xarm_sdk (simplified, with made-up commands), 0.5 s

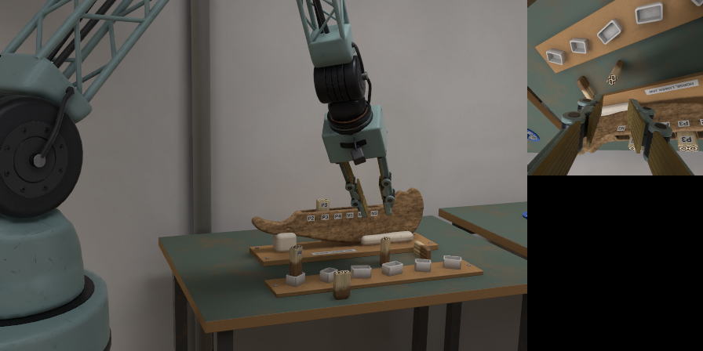R 765 486 145, 42 34 -84, -82 55 -19, 40. Base. Camera 88 -853 516, 29 93 -20, 96 -30 1
arm.set_servo_cartesian([765.4, 486.0, 145.3, -167.1, 30.3, -117.2])
arm.set_gripper_position(195)
base.move(0.0, 0.0, 0.0)

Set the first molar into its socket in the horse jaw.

arm.set_servo_cartesian([779.0, 473.7, 126.7, -177.1, 22.0, -138.6])
base.move(-0.1, 0.0, 0.0)
